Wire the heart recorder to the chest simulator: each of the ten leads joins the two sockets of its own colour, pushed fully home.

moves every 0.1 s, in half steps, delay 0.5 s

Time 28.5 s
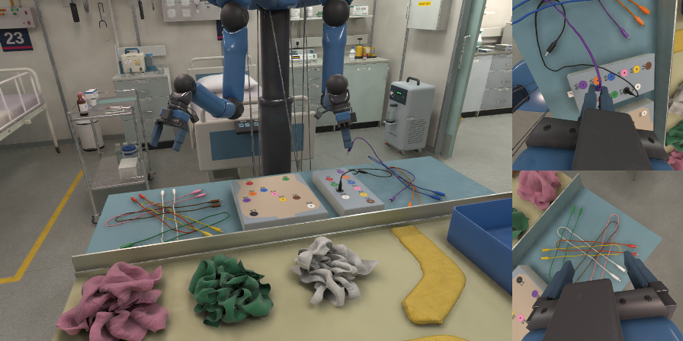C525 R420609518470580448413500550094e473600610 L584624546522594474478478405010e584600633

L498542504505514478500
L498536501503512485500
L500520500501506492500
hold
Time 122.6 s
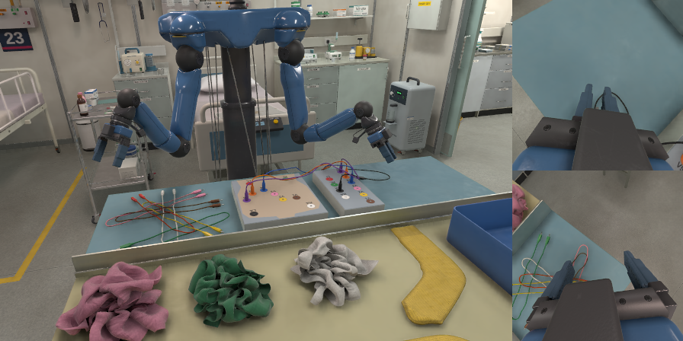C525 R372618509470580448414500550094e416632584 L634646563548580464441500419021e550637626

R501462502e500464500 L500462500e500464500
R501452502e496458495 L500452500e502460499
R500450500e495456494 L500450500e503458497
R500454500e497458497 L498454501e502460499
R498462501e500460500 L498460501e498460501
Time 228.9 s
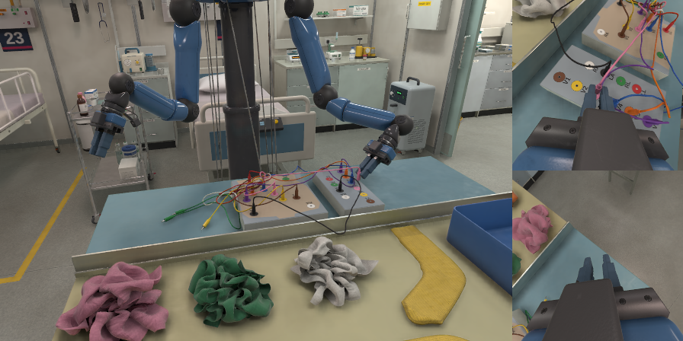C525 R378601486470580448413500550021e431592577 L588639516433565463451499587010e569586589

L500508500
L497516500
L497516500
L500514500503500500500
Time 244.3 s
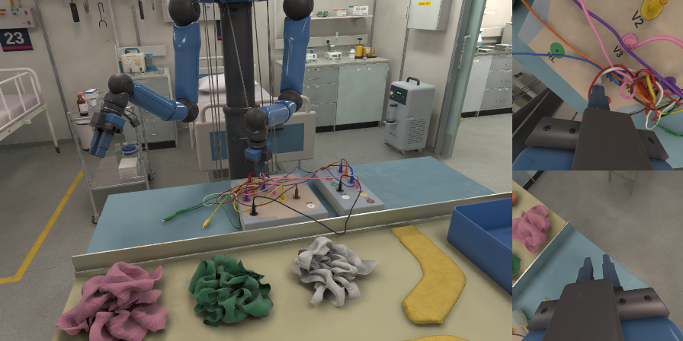C525 R378601486470580448413500550021e431592577 L502644528504599512437512423000e534590593

hold
hold
hold
hold
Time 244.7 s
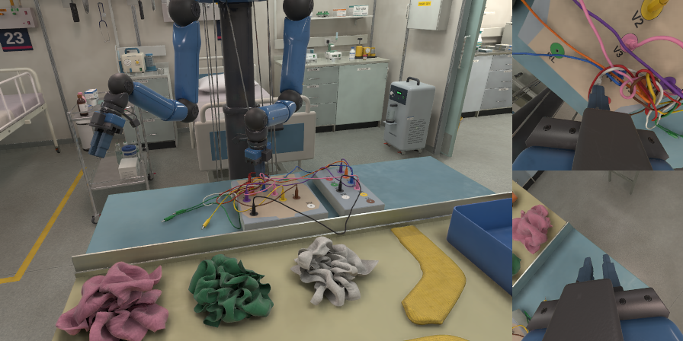C525 R378601486470580448413500550021e431592577 L502644528504599512437512423000e534590593

hold
L512504506503502497522
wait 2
L512504506500502497500
hold
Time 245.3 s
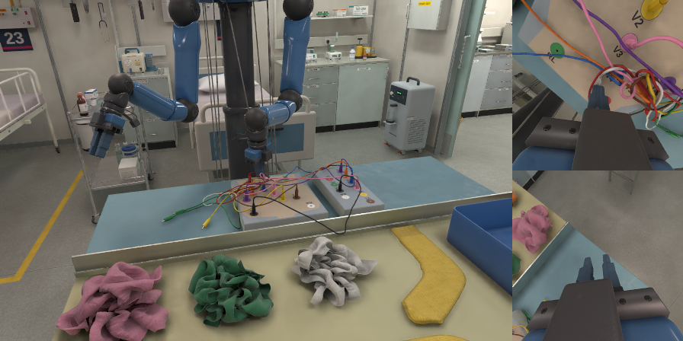C525 R378601486470580448413500550021e431592577 L502644528504599512437512423000e534590593

hold
hold
hold
hold
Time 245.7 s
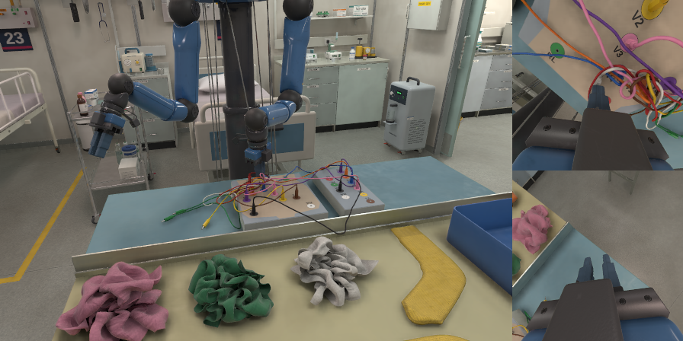C525 R377601486470580448413500550021e431592577 L502644528504599513437513424000e534590593

hold
hold
L523508512501508502500
L526510513500512510500
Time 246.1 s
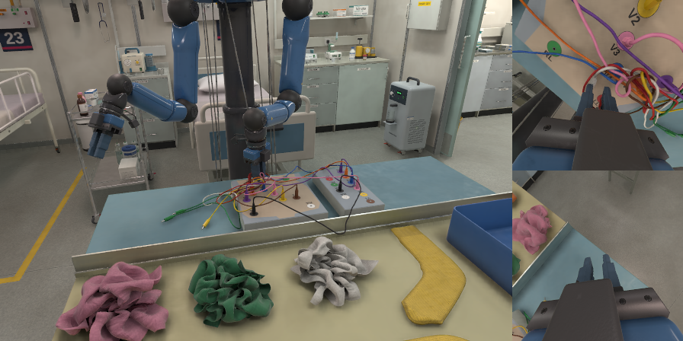C525 R377601486470580448413500550021e430592577 L501644527504599512437512423019e534590593

L529512513500514513500
L533512515499514511500
L534512516499512508500
L535514515501510504500
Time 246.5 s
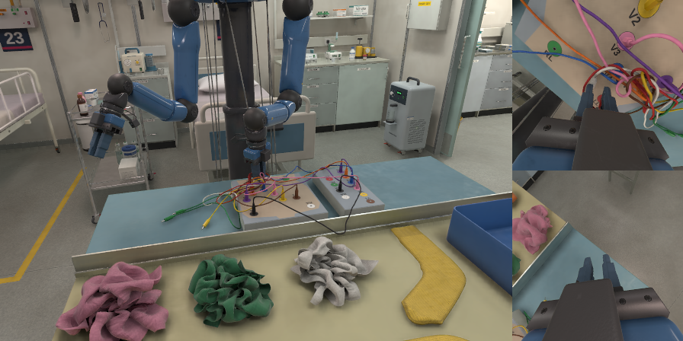C525 R377601486470580448413500550021e431592577 L501644527503599512437511423019e534590593

L532514510503508500503
L528512508503506495483
L526512507
L526510507
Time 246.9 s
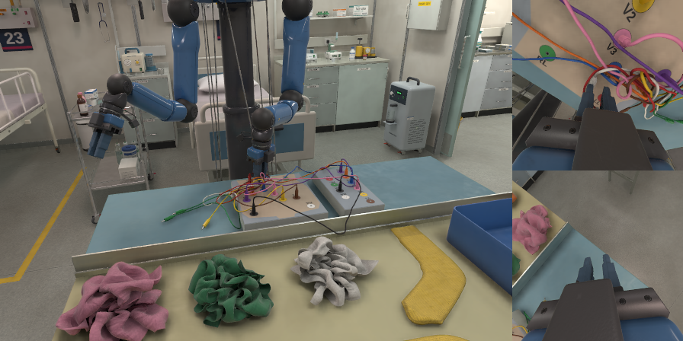C525 R377601486470580448413500550021e431592578 L501645527493599509431502427017e537591596

hold
L519506505
hold
hold
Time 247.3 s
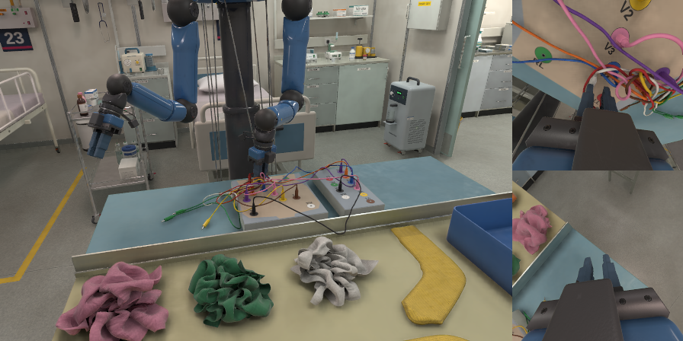C525 R377602486470580448413500550021e430592578 L501645527489599509430498429018e537591597

hold
L519508505
L519508505500502497500
hold
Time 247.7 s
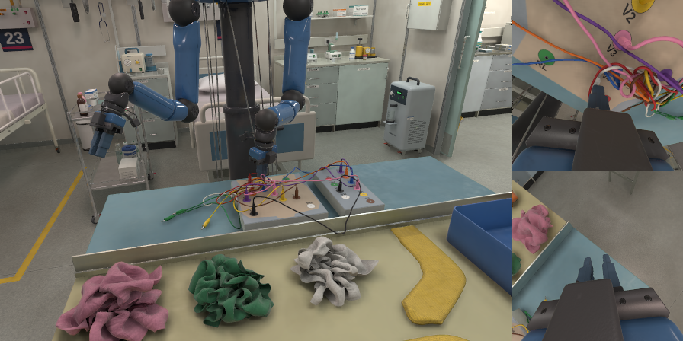C525 R378601486470580448413500550021e431592578 L502645527489599510429499430000e537591596

hold
L508502501
L502498496
L496494488
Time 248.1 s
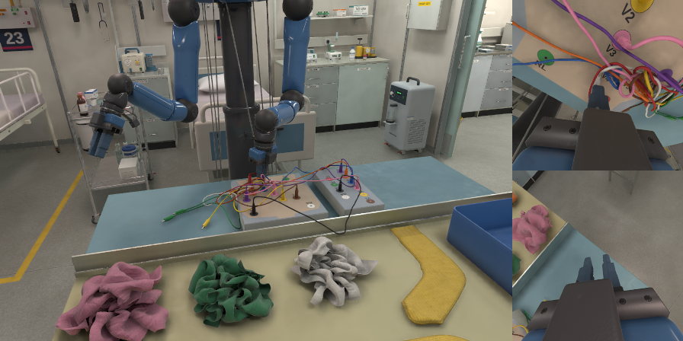C525 R377601486470580448413500550021e431592577 L502646527490599510429500430000e537591596

L489488483
L486478483
L486468489497502497500
L489458493495500494500
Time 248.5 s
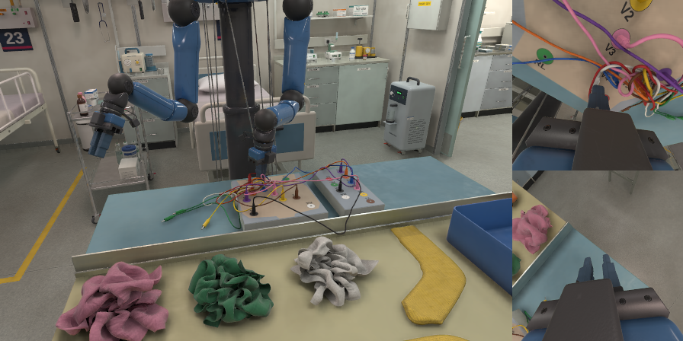C525 R377601486470580448413500550021e431592577 L501645527490599510429500430000e537591596

L496452498494500492500
L503450503492500494500
L509454508492500494530
L516466513494500492500
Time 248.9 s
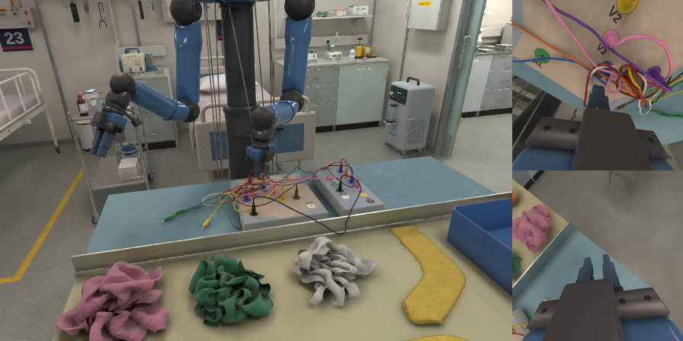C525 R379601486470580448413500549021e431592577 L500642524491599510428501430000e535590592

L520476518494500492540
L517488517496500495540
L513496515499500498540
L508500509500500500529
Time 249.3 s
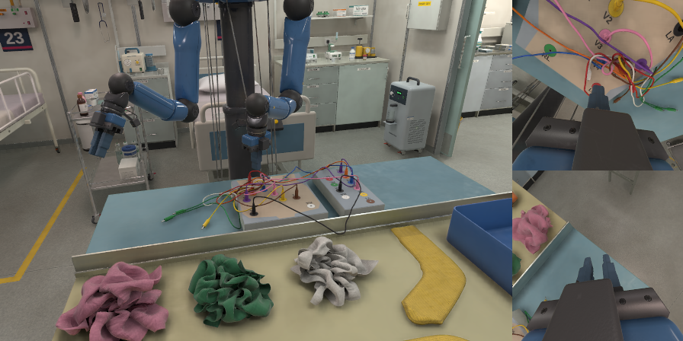C525 R378601486470580448413500550021e431592577 L499631524496600504428500430000e534590591

hold
hold
hold
hold
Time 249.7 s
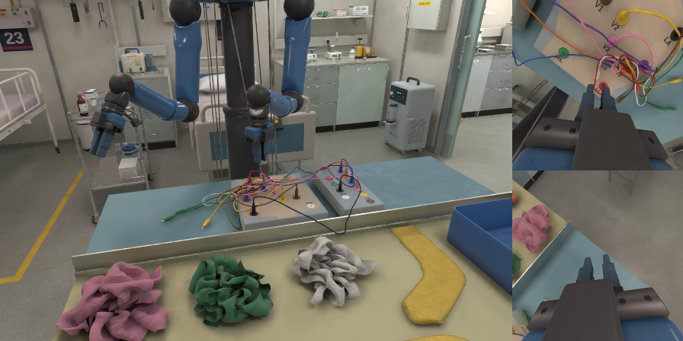C525 R378601486470580448413500550021e431592577 L502627527501600501428501430023e535591595

hold
L504486507491506508460
L510476515484512515460
L515484524486518521460
L518498532489520522500
L517510533488520523460
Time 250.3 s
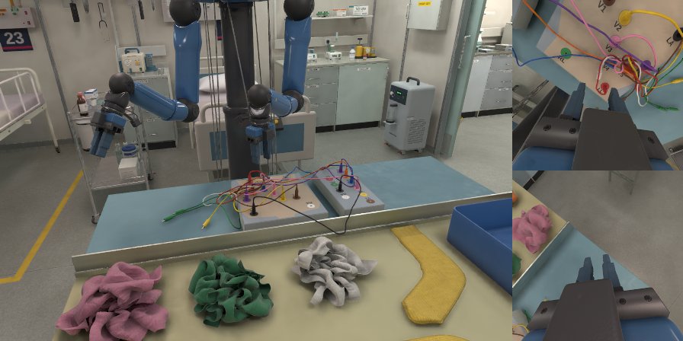C525 R378601486470580448413500550021e431592577 L503627528500600501428501430045e536591597

L513518528486522524500
L510526525485522525500
L508532519485520525500
L507536515485520525500
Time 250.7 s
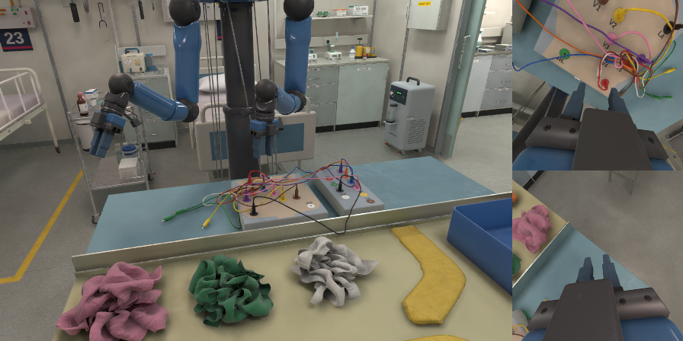C525 R378601486470580448413500550021e431592577 L504624530492600494425490435045e540593604

L504536512483520524500
L501538507483520524500
L497538500485522525500
L494536489485518523500
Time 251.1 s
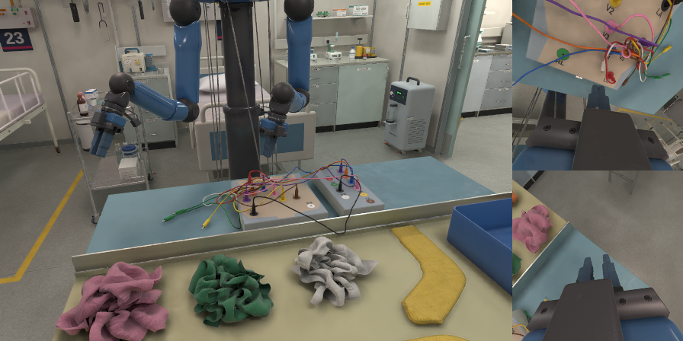C525 R378601486470580448413500550021e431592577 L508627537470594486418467452000e545593620

L490532482488514517500
L488526476495508509500
L488518476
L488512479
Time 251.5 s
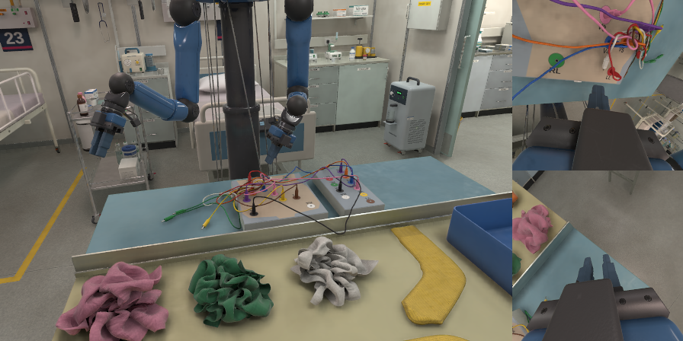C525 R378601486470580448413500550021e431592577 L509636540450585481421447471000e545591630

L489510480
L490506485
L492502491499500498521
hold
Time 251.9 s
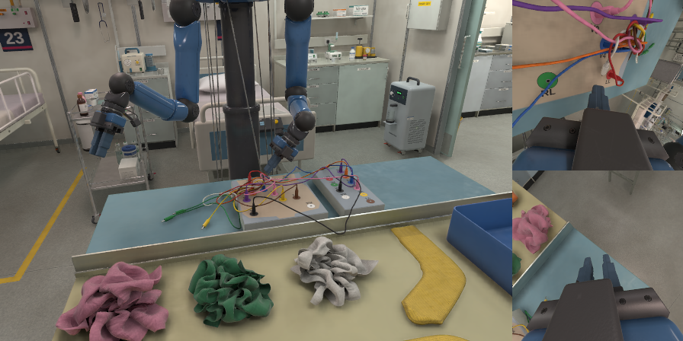C525 R378601486470580448413500550021e431592577 L507642537438576481426435483000e543592627

hold
L500500500
hold
hold
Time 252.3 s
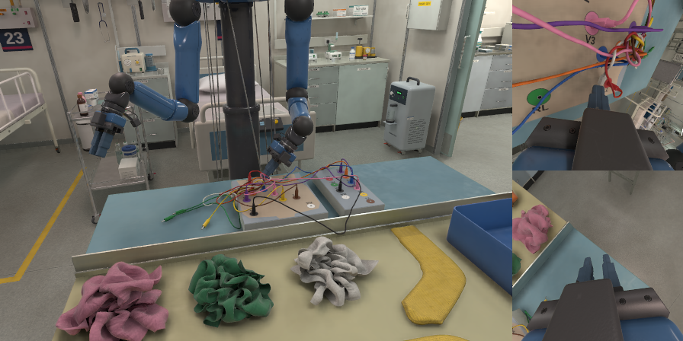C525 R378601486470580448413500550021e431592577 L504645532437575481426434484000e543592623

hold
hold
hold
hold
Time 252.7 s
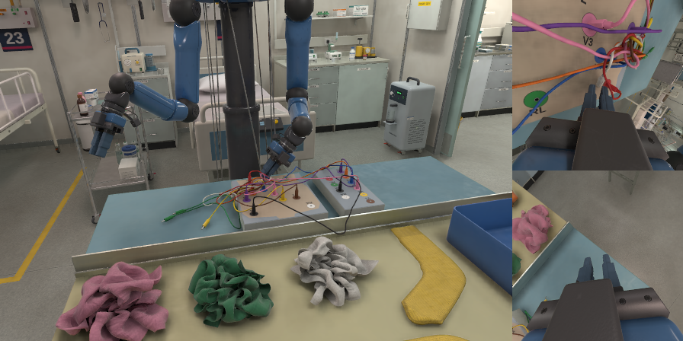C525 R378601486470580448413500550021e431592577 L504645532438576480426435484017e544592622

hold
hold
hold
hold
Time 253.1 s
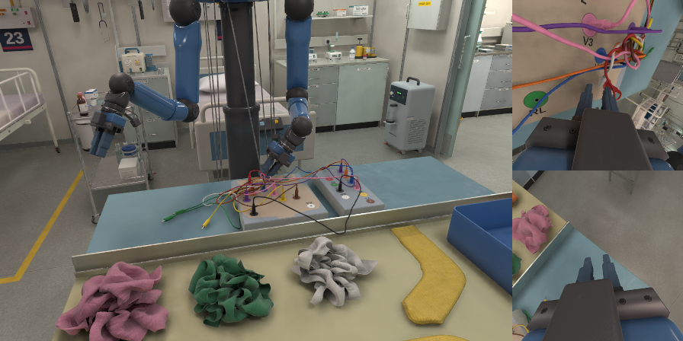C525 R378601486470580448413500550021e431592577 L504645531438576480426435484021e544592622

hold
hold
L496498495
L494496489
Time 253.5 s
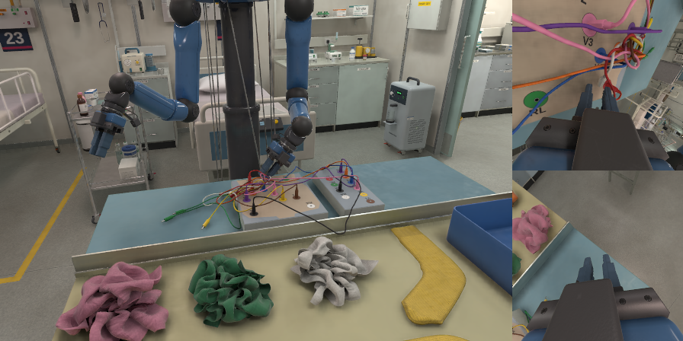C525 R378601486470580448413500550021e431592577 L504645531438576480426435484021e544592622

L496498485
L497500484
L497500487
L498500488
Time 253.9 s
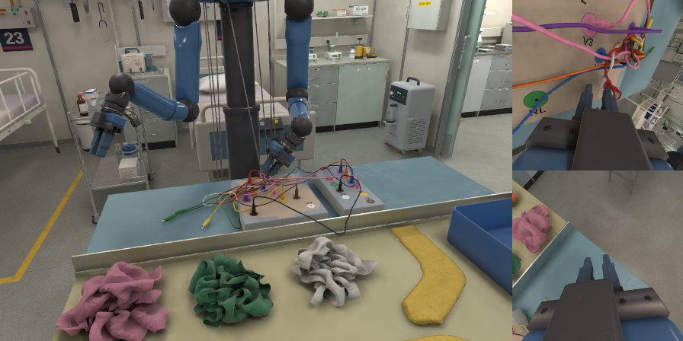C525 R378601486470580448413500550021e431592577 L504645531438576480426435484021e544592622

hold
hold
L500500500500500500479
hold
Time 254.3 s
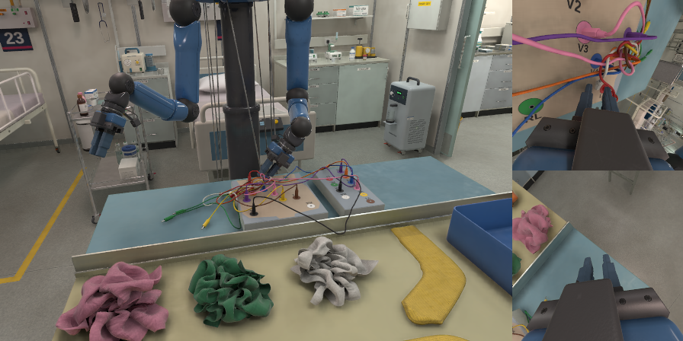C525 R378601486470580448413500550021e431592577 L503645528438576481426435484021e544593620

hold
hold
hold
hold
hold
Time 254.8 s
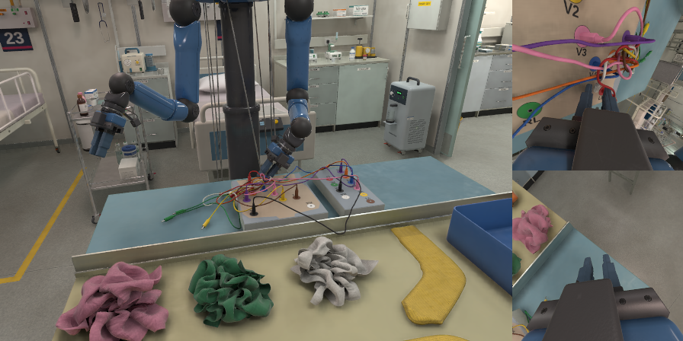C525 R378601486470580448413500550021e431592577 L502645527438576481426435484021e544593618

hold
L511496507
L523492512
L536486509
L545478505
L533468502497500500500
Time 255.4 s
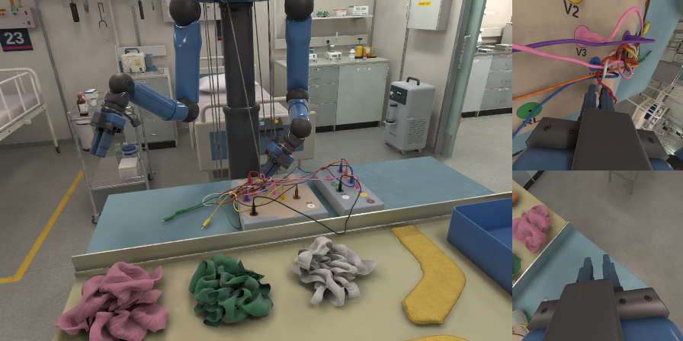C525 R378601486470580448413500550021e431592577 L502645527438576481426435484010e544593618

L514460499494502499500
L513446497486504496500
L523432494478506492500
L538424490472506492500
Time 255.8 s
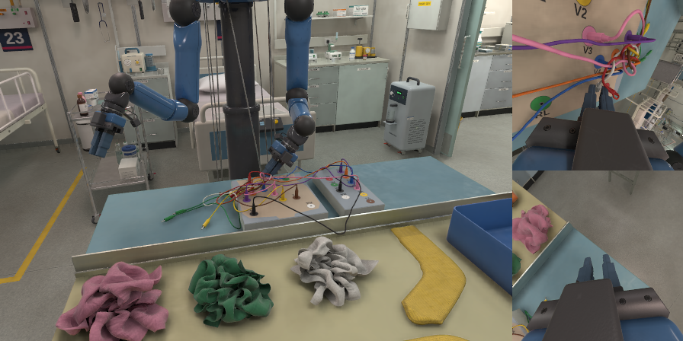C525 R378601486470580448413500550021e431592577 L507643529438576480426435484010e543593620

L550426488472506492500
L536452491482504494500
hold
L506496495
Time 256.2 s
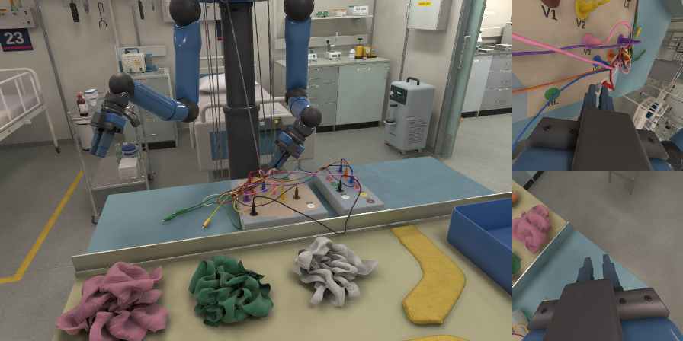C525 R378601486470580448413500550021e431592577 L512636529438575479425435487010e542592622

hold
hold
hold
hold
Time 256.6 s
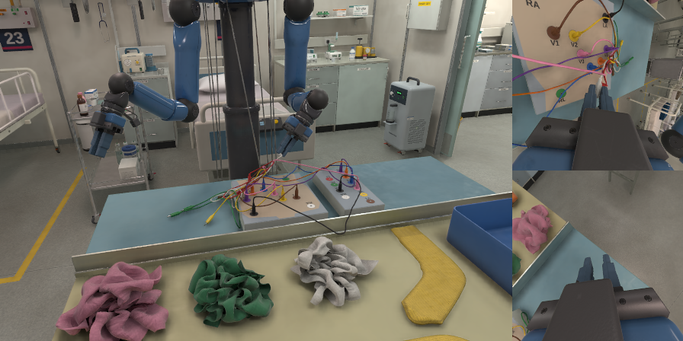C525 R378601486470580448413500550021e431592577 L520621527441575468421439504010e541592623

hold
hold
L532490479486502493500
L563484457474506487500
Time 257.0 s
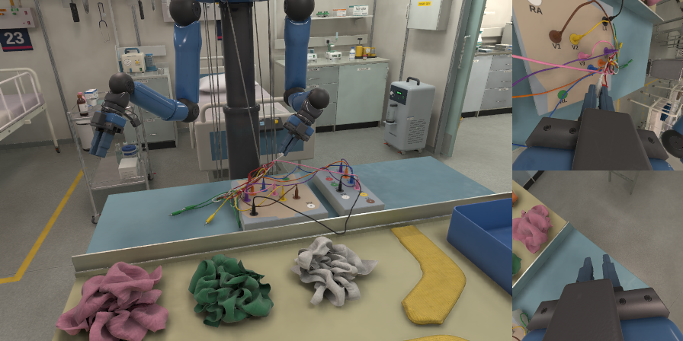C525 R378601486470580448413500550021e431592577 L521620527442574467420439504010e541592623

L575490434472508484500
L572498423473506486500
L546498449482502491500
hold
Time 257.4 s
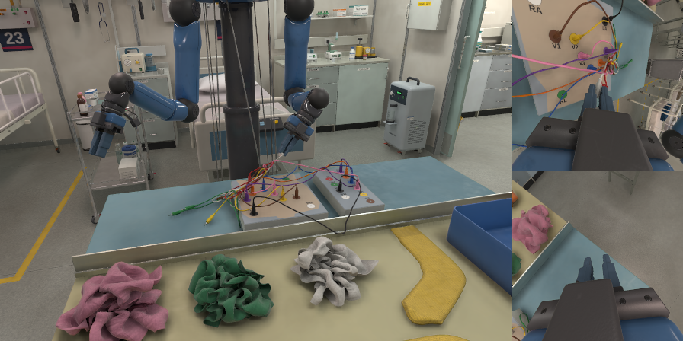C525 R378601486470580448413500550021e431592577 L520620527442574467420439504010e541592623

L503498500
hold
hold
L500498500500498500500
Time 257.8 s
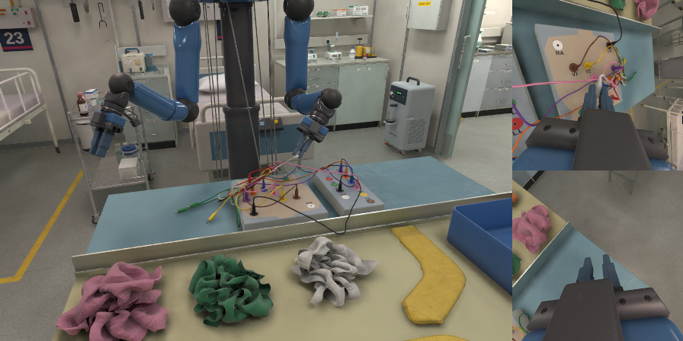C525 R378601486470580448413500550021e431592578 L534619514447573457416450520010e543593614

hold
L505500493499500498500
L523504468488502489500
L541508443476504481500
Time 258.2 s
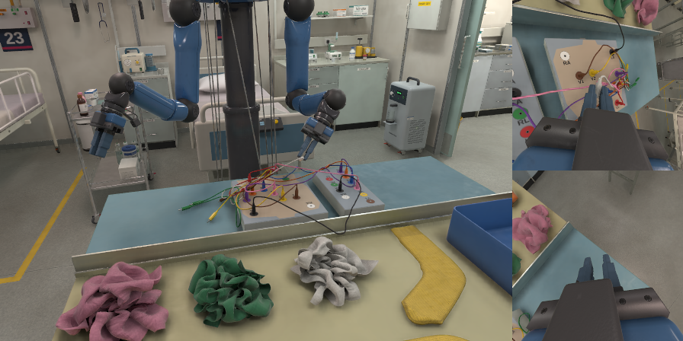C525 R378601486470580448413500550021e431592577 L537619512448572454415452521010e543593613

L548514432473506476500
L547518431473506476500
L535524435473506476500
L518530444473506476500
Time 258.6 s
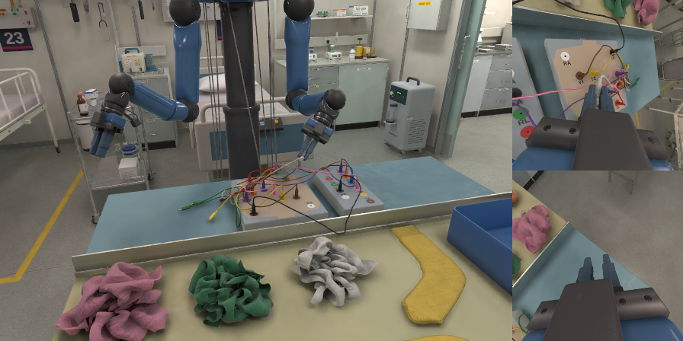C525 R378601486470580448413500550021e431592577 L537619511449573454414453522010e543593612

L494536458475506476500
L476540473478504479500
L471544490484502487500
L476544502492502494500
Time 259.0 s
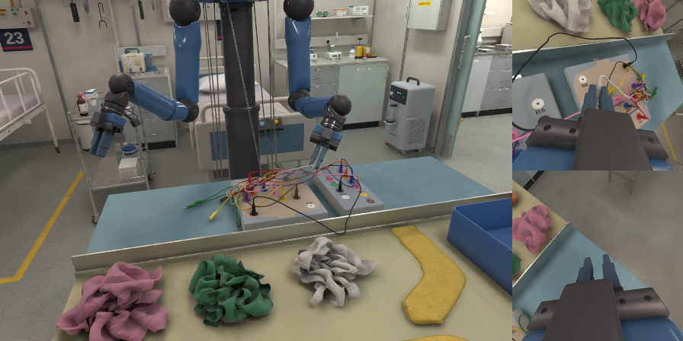C525 R378601486470580448413500550021e431592578 L546622497458571443410473534010e546593605

L485542504
L497538503
L500524500
hold
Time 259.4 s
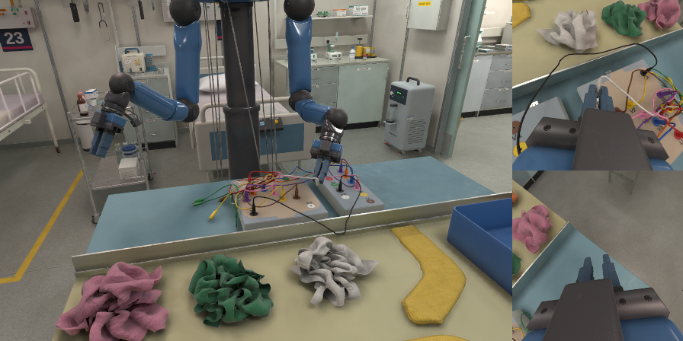C525 R378601486470580448413500550021e431592577 L547629487466566434409494541010e545593604

hold
hold
hold
hold
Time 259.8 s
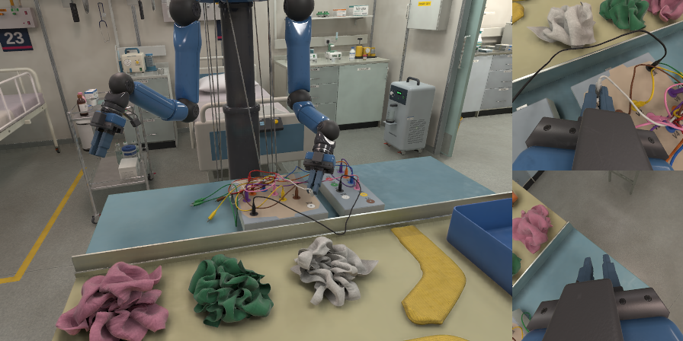C525 R378601486470580448413500550021e431592577 L543639487468564430409500542010e545593606

L500500500501508494500
L500500500504516489500
L500498497506522485500
L499498496506526482500
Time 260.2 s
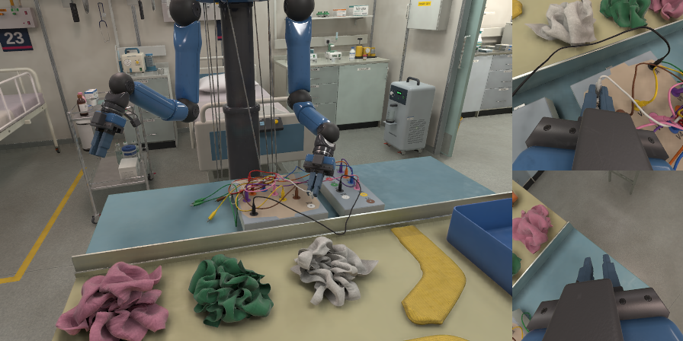C525 R378601486470580448413500550021e431592577 L543640487468564430409500542010e545593605

L497498497508528481500
L497498497508530481500
L499500498508530481500
L499500498506528479500
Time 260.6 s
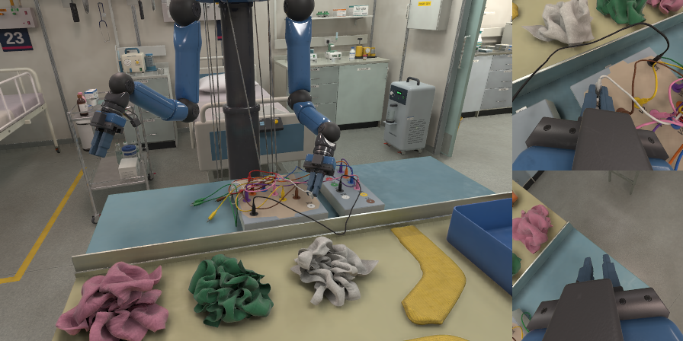C525 R378601486470580448413500550021e431592577 L542640487467566433412503547010e545593604

L497498497506528479500
L497498497508528481500
L497498497508528481500
L497498497508528481500
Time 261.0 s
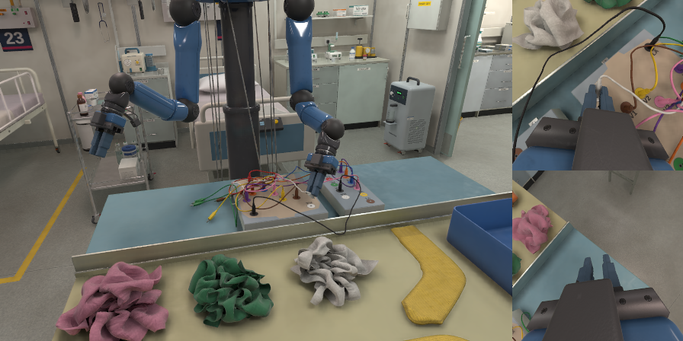C525 R378601486470580448413500550021e431592577 L542640486464574443423511563010e547592597

L497500497508528481500
L500500497508528481500
L500498497506528479500
L497498497506530479500
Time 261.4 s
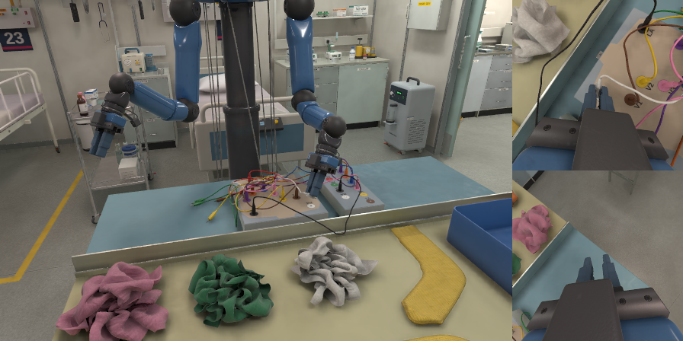C525 R378601486470580448413500550021e431592577 L542640486465583456444519581010e548590590

L497498497508528481500
L497498497508528481500
L497500497508528481500
L497500497506528482500
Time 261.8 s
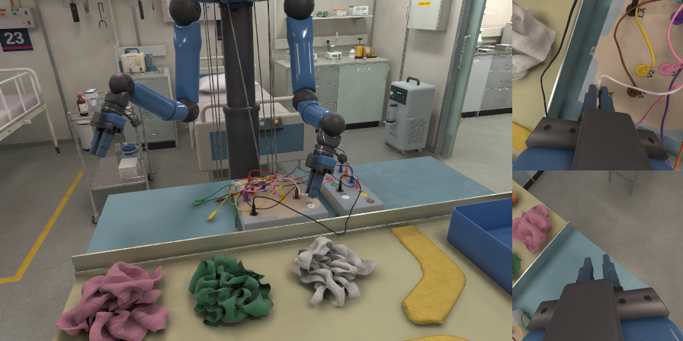C525 R378601486470580448413500550021e431592577 L541640485469590469466520592010e548588582

L497504497505528481500
L497506497506530479500
L499512498508530481500
L497516497508528481500
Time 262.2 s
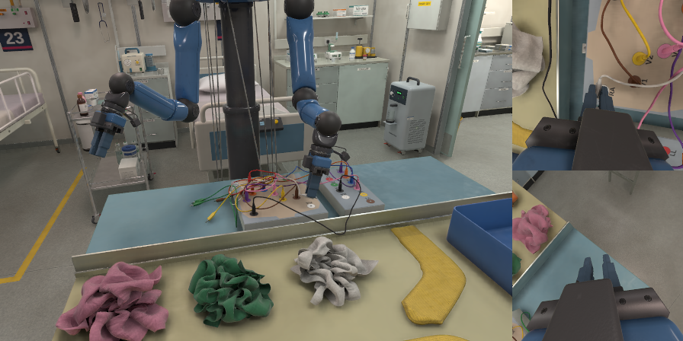C525 R378601486470580448413500550021e431592577 L541640484478595480491518598010e547585576

L497518497506528479500
L497518497505528481500
L499518498506522485500
L497516500504516489500
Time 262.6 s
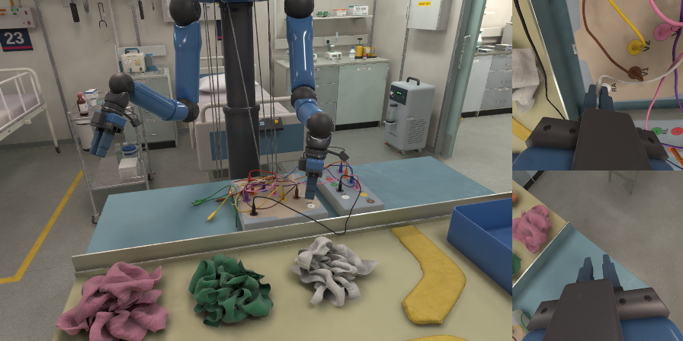C525 R378601486470580448413500550021e431592577 L540641483489599488515513598010e544583570

L500514500501508494500
L500510500499502498510
L500504500
L500502500
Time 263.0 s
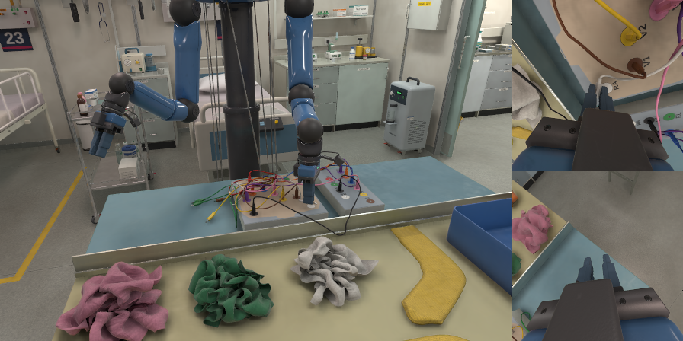C525 R378601486470580448413500550021e431592577 L540645483502600495538504593010e542580566

hold
hold
hold
L500498500
